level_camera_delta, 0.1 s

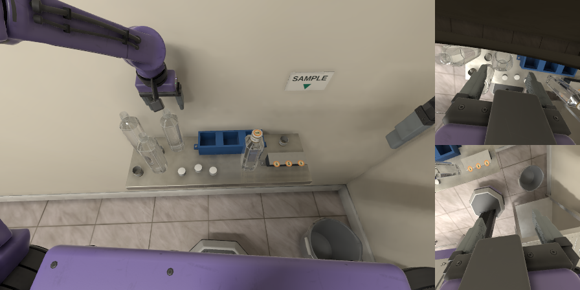R 378 304 196, 0 100 0, 100 0 -5, 94. L -153 445 417, 0 98 19, 100 -1 3, 78. Base. Head 3 59. Camera 705, 0 85 52, 100 0 0

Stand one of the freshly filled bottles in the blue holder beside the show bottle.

R500500500 L487511504502499500500 B500500500 E500500
